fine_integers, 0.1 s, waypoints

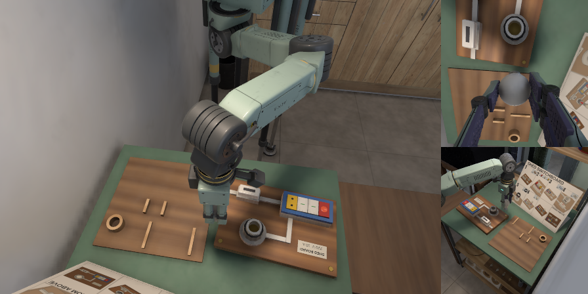R 750 249 953, 1 0 -100, 91 42 1, 42. Base. Camera 947 376 1476, -52 -30 -80, -49 87 -1
75049,24947,95301,16850,26401,9,4226,0,0,0

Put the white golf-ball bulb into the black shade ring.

71834,31845,94200,8788,30092,-28,3638,-56,29,1
